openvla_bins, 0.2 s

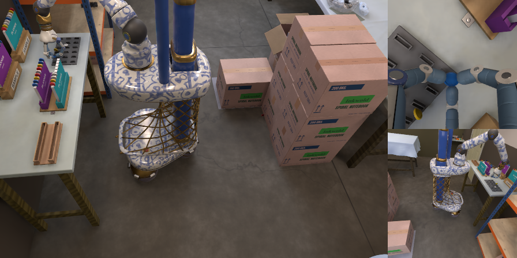R -750 -385 1595, -4 80 59, -92 19 -33, 18, tips 0 -18 132, 14 8 132, -14 8 131. Base. Camera 1915, 6 -59 -80

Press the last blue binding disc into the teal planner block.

132 132 125 115 119 119 5 128 128 128 128 128 128 128 128 128 128 128 128
